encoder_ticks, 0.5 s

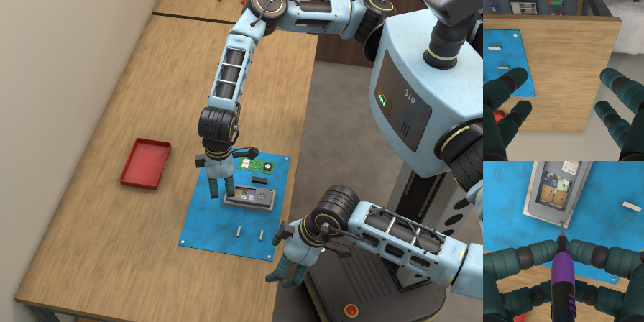R joints 105 15 -116 78 -70 71 156, 522 -49 76, 1 1 -100, 15 99 1, 3, tips 19 -10 108, 19 9 108, -19 5 106, -19 -5 106. L joints 125 67 -118 120 96 -68 -68, 474 231 173, 31 -17 -94, 48 88 0, 65, tips 19 41 131, 19 -41 131, -19 -41 131, -19 41 131. Torso joints 657. Base. Camera 707 680 1135, -19 -59 -79, -95 31 0
3244,2219,726,2938,1247,2858,3819,3,19,-10,108,19,9,108,-19,5,106,-19,-5,106,3470,2813,707,3411,3138,1269,1275,65,19,41,131,19,-41,131,-19,-41,131,-19,41,131,657,0,0,2048

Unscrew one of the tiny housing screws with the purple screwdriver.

3191,2210,802,2932,1194,2907,3007,0,19,0,101,20,-8,93,-19,-8,94,-19,9,94,3470,2812,707,3411,3139,1269,1275,66,19,41,131,19,-41,131,-19,-41,131,-19,41,131,657,0,0,2048
